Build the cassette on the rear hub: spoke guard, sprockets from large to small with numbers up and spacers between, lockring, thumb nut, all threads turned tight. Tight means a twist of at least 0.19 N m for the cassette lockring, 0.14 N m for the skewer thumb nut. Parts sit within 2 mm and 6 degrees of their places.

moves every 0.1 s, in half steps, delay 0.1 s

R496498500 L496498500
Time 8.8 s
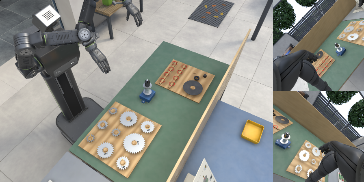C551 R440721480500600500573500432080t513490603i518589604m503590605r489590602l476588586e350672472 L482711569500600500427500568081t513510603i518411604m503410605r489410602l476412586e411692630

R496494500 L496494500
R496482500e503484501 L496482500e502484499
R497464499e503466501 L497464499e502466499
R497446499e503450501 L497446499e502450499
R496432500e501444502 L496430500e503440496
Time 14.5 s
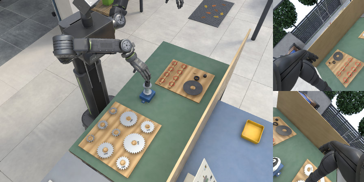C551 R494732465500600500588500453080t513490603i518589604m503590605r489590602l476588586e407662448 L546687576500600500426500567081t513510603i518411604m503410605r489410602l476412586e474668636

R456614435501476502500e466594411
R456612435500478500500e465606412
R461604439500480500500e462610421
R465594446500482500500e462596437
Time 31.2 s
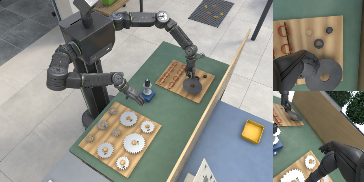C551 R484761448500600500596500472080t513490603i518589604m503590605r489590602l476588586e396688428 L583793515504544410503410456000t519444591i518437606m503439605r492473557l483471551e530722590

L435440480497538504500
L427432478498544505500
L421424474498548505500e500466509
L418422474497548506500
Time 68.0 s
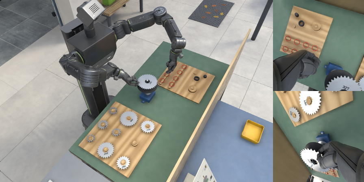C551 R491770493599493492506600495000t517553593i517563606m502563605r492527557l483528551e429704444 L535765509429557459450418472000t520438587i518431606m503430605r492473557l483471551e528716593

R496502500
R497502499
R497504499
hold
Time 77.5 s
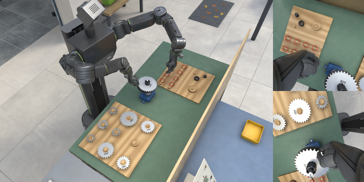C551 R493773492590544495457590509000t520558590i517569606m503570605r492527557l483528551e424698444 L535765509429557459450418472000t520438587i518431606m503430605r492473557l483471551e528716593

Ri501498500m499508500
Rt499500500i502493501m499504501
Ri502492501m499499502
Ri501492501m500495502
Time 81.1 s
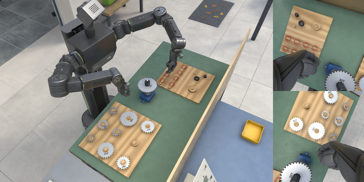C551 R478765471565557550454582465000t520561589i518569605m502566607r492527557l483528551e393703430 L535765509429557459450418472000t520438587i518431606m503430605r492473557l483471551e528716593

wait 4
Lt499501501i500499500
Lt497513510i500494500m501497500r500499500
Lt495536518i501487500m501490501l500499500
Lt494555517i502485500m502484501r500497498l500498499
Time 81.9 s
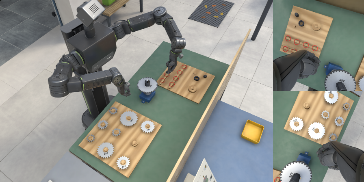C551 R478765471564557550455582465000t520561589i518569605m502566607r492527557l483528551e393703430 L535765509429557459450418472005t518445594i518427606m503428605r492472557l483471551e528716593

Lt496556506i502487498m502484499r500496497l500498500
Lt497540497i501492498m501490499r500495500
Lt499520496i500496499l500499500
Lr500499500l500499500
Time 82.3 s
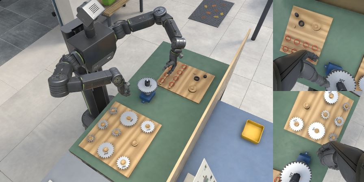C551 R478765471564557550455582465000t520561589i518569605m502566607r492527557l483528551e393703430 L535765509429557459450418472081t513506605i520411604m505411605r492467555l483469551e528716593

Lr499499500l500499500
Ll500499500
L498500501499504498500
L503510505496514488500
L509522513491532471500
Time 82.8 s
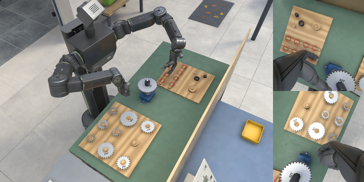C551 R478765471564557550455582465000t520561589i518569605m502566607r492527557l483528551e393703430 L535765509429558460449418473081t513510603i520411604m505410605r491466555l482468551e528716593

L518536522483556448500e498524530
L528544528480582424500e496534543
L538540532480602407500e493542554
L540528528484614393500e487542561
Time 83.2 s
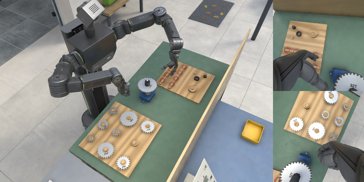C551 R478765471564557550455582465000t520561589i518569605m502566607r492527557l483528551e393703430 L539772513438574475424436500081t513510603i520411604m505410605r491466556l482468551e527721599

L539510522489614390500e484538563
L534494516494604396500e483534557
L524482510499584412500
L514482506500558436500
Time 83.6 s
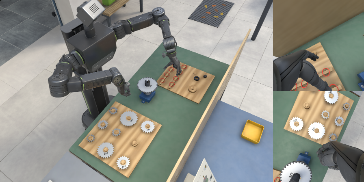C551 R478765471564557550455582465000t520561589i518569605m502566607r492527557l483528551e393703429 L547774517486599497419490558081t513510603i520411604m505410605r491466556l482468551e525726608

L506488503501532463500
hold
hold
hold
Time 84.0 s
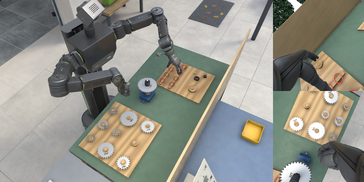C551 R478765471564557550455582465000t520561589i518569605m502566607r492527557l483528551e394703429 L549773518501600498427502568081t513510603i520411604m505410605r491466556l482468551e524727610

hold
L496510500t500498501i500503501m500503500
L496524502t500492501i500508501m500508500
L498548501t500488501i500511501m500512500
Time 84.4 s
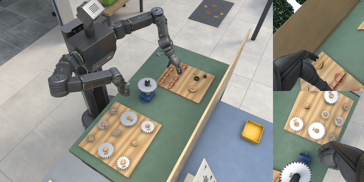C551 R478765471564557550455582465000t520561589i518569605m502566607r492527557l483528551e393703429 L549774518501600498427502568081t513508604i520415605m505414605r491466556l482468551e524727610

L498566501t500489501i500512500m500512500
L498588501i500511500m500512500
L498602501t500496499i500504500m500505500
L496604502499500498500t500497498i500503500m500504500
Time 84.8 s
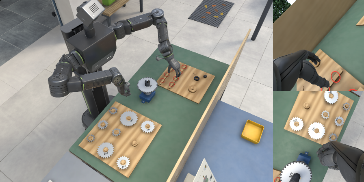C551 R478765471564558550455582465000t520561589i518569605m502566607r492527557l483528551e393703429 L549787518501600498427502568055t513496605i520428606m505428605r491466556l482468551e524731609

L496596500t500502500m500502500
L496578502t500491500i500509499m500508499r500500498l500500498
L498556501t500497500i500501500m500501500r501500500l500500499
L496534500t500490499i500503500m500504499r500500499l500499499
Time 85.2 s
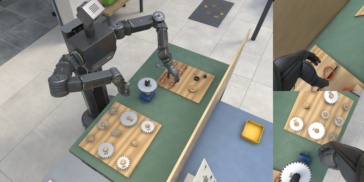C551 R478765471564558550455582465000t520561589i518569605m502566607r492527557l483528551e393702429 L549800518502600498427503568045t513491605i520434605m505433605r492466554l482468549e525735607

Lt500501499i500496500m500497500r500500501l500500501
hold
L498500501
hold
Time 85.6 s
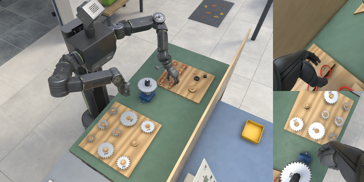C551 R478765471564557550455582465000t520561589i518569605m502566607r492527557l483528551e393703429 L549803518502600498427503568049t513491604i520430605m505430605r492466555l482468550e525736607

hold
hold
hold
hold
L500498500
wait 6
L495508498
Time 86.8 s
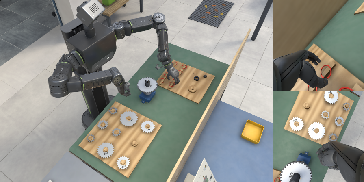C551 R478765471564557550455582465000t520561589i518569605m502566607r492527557l483528551e393703429 L549803518502600498427503568049t513491604i520430605m505430605r492466555l482468550e525736607

L491520496
L491530496502500499500e508504480
L494532497
hold
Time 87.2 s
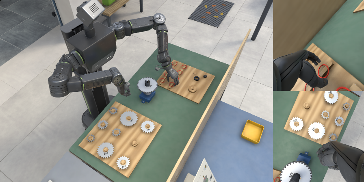C551 R478765471564558550455582465000t520561589i518569605m502566607r492527557l483528551e393703430 L548806517502600499427503568049t513491604i520430605m505430605r492466555l482468550e526737605

L497512499500500500500
hold
hold
hold
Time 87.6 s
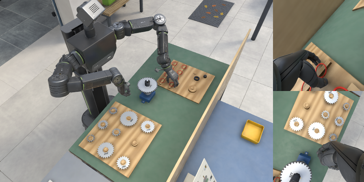C551 R478765471564557550455582465000t520561589i518569605m502566607r492527557l483528551e393703430 L548808517502600499427502568049t513491604i520430605m505430605r492466555l482468550e526737604

Lt500496500i500503500m500502500
Lt500494500i500505500m500505500
Li500505500
Lt499500500i500501500m500502500
Lt500496500i500502500m500501500r500500499l500499499
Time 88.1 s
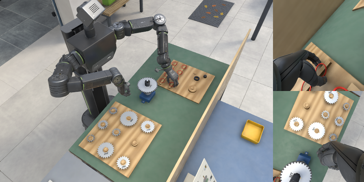C551 R478765471564557550455582465000t520561589i518569605m502566607r492527557l483528551e393703430 L548808517502600499427502568040t513487604i520434605m505435605r492466555l482468550e526737604

Lm500501500r500500498l501500498
Lt500495500r500500497l501500498
Li500502500m500502500l501500498
Li500503500m500503500r500500498
Lr500499498l500499499
L498496501t500496500l500499499
L498486501
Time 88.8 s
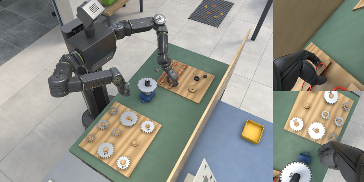C551 R478765471564557550455582465000t520561589i518569605m502566607r492527557l483528551e393703430 L548808517502600499427502568037t513485605i520436605m505435605r492466551l482467547e526737604

L498474501
L498464501
L497462499
L496472500t500496499
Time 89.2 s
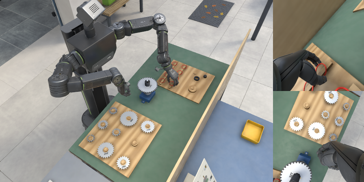C551 R478765471564557550455582465000t520561589i518569605m502566607r492527557l483528551e393703430 L548804517502600499427503568037t513485605i520436605m505435605r492465551l482466547e526736606

Li500501500
L498492501t500497500r500500501
Lt501496500i500502500
hold
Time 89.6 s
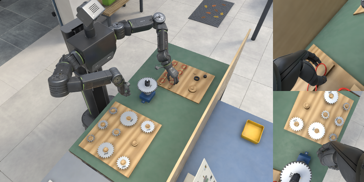C551 R478765471564557550455582465000t520561589i518569605m502566607r492527557l483528551e393703430 L548802517502600499427502568037t513485605i520436606m505435605r492465552l482466547e526735606

Lt501494499i499503499m500503499
L496498500t500496499
L491490496500506500500i500502500m500502500
L483478493500512500500t500495499
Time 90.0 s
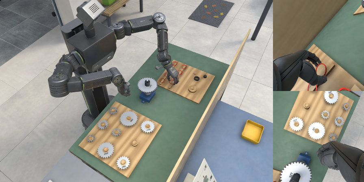C551 R478765471564557550455582465000t520561589i518569605m502566607r492527557l483528551e393703430 L548802517502600499427502569037t513485605i520436605m505436605r492465552l482466547e526735606

L470460486500522500500m500502500
L458446481501532502500i499503499m500503499r500500499
L448432475501540502500
L441422470501546502500
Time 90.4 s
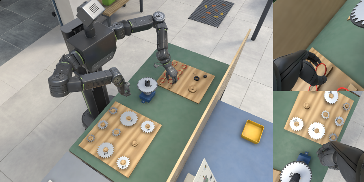C551 R478765471564557550455582465000t520561589i518569605m502566607r492527557l483528551e393703430 L544796515502600499436502577037t513485604i520436605m505436605r492465551l482466547e525733607

L437416468501550502500
L435414467501552502500
L435412467501552502500e505466484
L434412470501552502500e505462479
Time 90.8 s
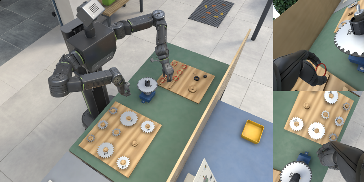C551 R478765471564557550455582465000t520561589i518569605m502566607r492527557l483528551e393703429 L534783510501600499459501591037t513485604i519436605m505436605r492465551l482466547e526729606

L433412468501552502500
L433414468501552502500
L433420468501550502500
L432428466501548502500
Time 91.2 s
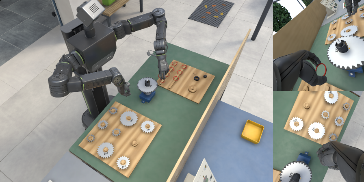C551 R478765471564557550455582465000t520561589i518569605m502566607r492527557l483528551e393703430 L524770505500600500485500599037t513485604i519436605m505436605r492465551l482466547e527723602

L423450462501536502500
L417470458501524502500
L415494459
L421510463e508482443
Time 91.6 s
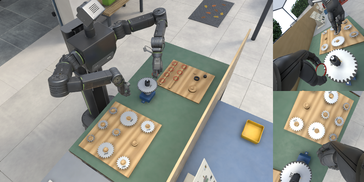C551 R478765471564558550455582465000t520561589i518569605m502566607r492527557l483528551e393703430 L513762499500600501504500600037t513485604i519436605m505436605r492465551l482466547e528720594

L443526474t499494499i500502500
L464536483
L481540494
L491540500
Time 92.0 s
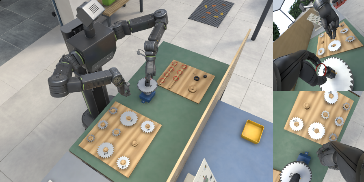C551 R478765471565557550455582465000t520561589i518569605m502566607r492527557l483528551e393703430 L504766494499600501506499600037t512485604i520436605m505436605r492465551l482466547e529719588

L496528500
hold
L498506501
hold
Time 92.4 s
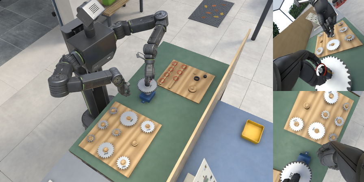C551 R478765471564557550455582465000t520561589i518569605m502566607r492527557l483528551e393703430 L504771494499600501506499600037t512485604i520436605m505436605r492465551l482466547e530721588

hold
hold
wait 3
L497500504490500498500t501495500i500503500
L496504509478500498500
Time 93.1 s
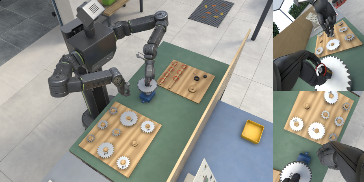C551 R478765471564557550455582465000t520561589i518569605m502566607r492527557l483528551e393703430 L504771494499600500506500600037t512485604i520436605m505436605r492465551l482466547e530721588

L496506514470500498500
L496506514468500499500
L497506511475500500500
L497506506
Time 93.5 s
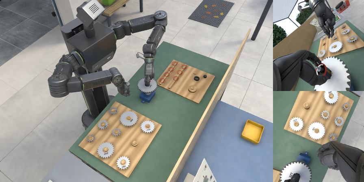C551 R478765471564557550455582465000t520561589i518569605m502566607r492527557l483528551e393703430 L503772495500599483506517598037t513485605i520436605m505436605r492465551l482466547e529726596

L496504502
L496502497
L497502495
L497500495502500499500
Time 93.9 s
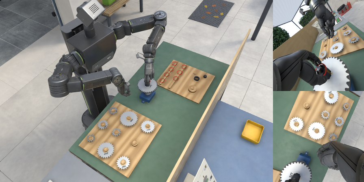C551 R478765471564557550455582465000t520561589i518569605m502566607r492527557l483528551e393703430 L503772495500598481506519598037t513485605i520436605m505436605r492465551l482466547e529727597

L497500495508500498500
L497500495517500498500
L497502495522500499500
L498502496524500498500
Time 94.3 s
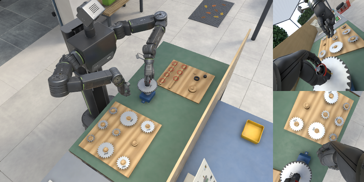C551 R478765471564558550455582465000t520561589i518569605m502566607r492527557l483528551e393703430 L503773494501599488506512599037t513486605i520437605m505436605r492465551l482466547e529725593

L497502499520500499500
hold
hold
Li500501500
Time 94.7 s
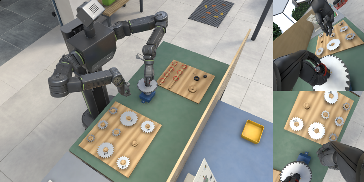C551 R478765471564557550455582465000t520561589i518569605m502566607r492527557l483528551e393703430 L503773494501600496506503600037t513486605i520437605m505436605r492465551l482466547e530723590

Lt501495500
Lr500500501
hold
Lt500496499m501502500
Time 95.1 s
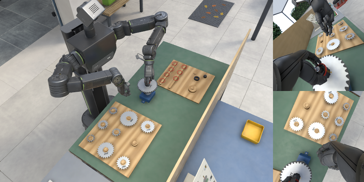C551 R478765471564557550455582465000t520561589i518569605m502566607r492527557l483528551e393703430 L503773495501600497506503600037t513485605i520436605m505436605r492465552l482466547e530723590

Lt500497499m500501500l500500501
L498500501m500501500r500500501
L498502501l500501501
L498508501t501494500m500503500
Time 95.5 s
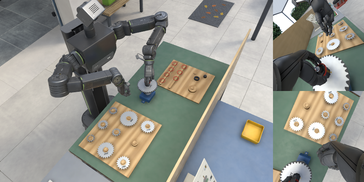C551 R478765471564557550455582465000t520561589i518569605m502566607r492527557l483528551e393703430 L503773495501600497506503600037t513486604i520436605m505436605r492465553l482467548e530723590

L498514501t501494499m500503499r500500499
L498518501i499502499l500499499e502502499
L498520501t500495499
L498520501
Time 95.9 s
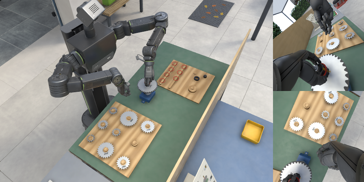C551 R478765471564557550455582465000t520561589i518569605m502566607r492527557l483528551e393703430 L503776494501600497506503600037t513485604i520436605m505436605r492465552l482466547e530724589

L496520502i500503500
L496514502
Lr500500499l500500499
L498502501
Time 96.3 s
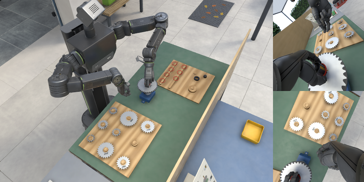C551 R478765471564557550455582465000t520561589i518569605m502566607r492527557l483528551e393703430 L503779495501600497506503600037t513485604i520436605m505436605r492465551l482466546e530725589

hold
hold
R493510490498502501500 Lt500497500i500501500m500501500
R485522476496504502500 Lt500499500i500499500m500500501
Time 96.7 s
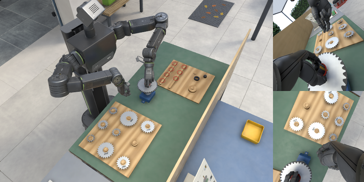C551 R477766470565558550454582465000t520561589i518569605m502566607r492527557l483528551e393703429 L503779495501600497506503600037t513486604i520436605m505436605r492466551l482466546e530725589

R473542458496508505500 Lt500501500m500499500
R463558440495510507500 L498496501t500502500i500498500m500498500
R453576425492514511500e467530486 L498484501t500503500i500498500m500498499
R448586415491514514500 L498466501t500503500i500497500m500497500
